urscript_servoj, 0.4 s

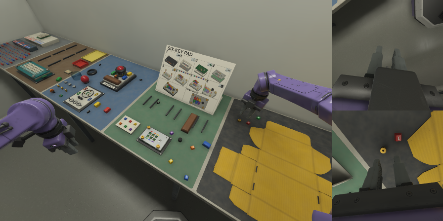R joints 109 43 44 62 95 83 32, 608 -406 81, -1 0 -100, -74 -67 1, 27. L joints 142 98 42 130 -53 -118 6, 369 370 139, 1 -1 -100, -93 -36 -1, 24. Torso joints 744. Base. Camera 129 3 638, 66 1 -75, 2 -100 0
servoj([1.9034, 0.7453, 0.7686, 1.0861, 1.6666, 1.4461, 0.5614]) # right
rq_move(182) # right
servoj([2.4811, 1.7088, 0.7258, 2.2646, -0.9213, -2.0548, 0.0973]) # left
rq_move(191) # left
set_torso([0.744])
set_base([0.000, 0.000, 0.0000])

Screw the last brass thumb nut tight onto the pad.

servoj([1.7948, 0.6608, 0.8042, 0.9280, 1.7077, 1.4313, 0.4649]) # right
servoj([2.3876, 1.9542, 0.9569, 2.2401, -0.7908, -2.3827, 0.3844]) # left
set_base([0.000, 0.000, 0.0001])
